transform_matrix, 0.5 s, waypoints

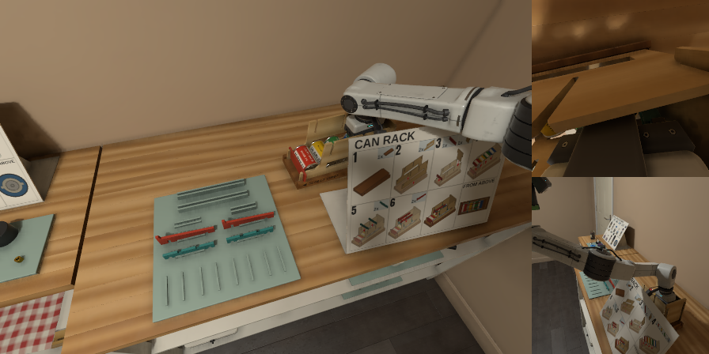R 878 -341 67, -2 -14 -99, -12 -98 14, 54. Base. Camera 510 162 605, 56 -27 -79, -43 -90 0
matrix: 0.993 -0.120 -0.017 0.878 -0.121 -0.982 -0.143 -0.341 0.000 0.144 -0.990 0.067; gripper: 0.054
base: 0.000 0.000 0.000

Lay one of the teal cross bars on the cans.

matrix: 0.993 -0.120 -0.016 0.878 -0.121 -0.982 -0.144 -0.341 0.001 0.145 -0.990 0.067; gripper: 0.069
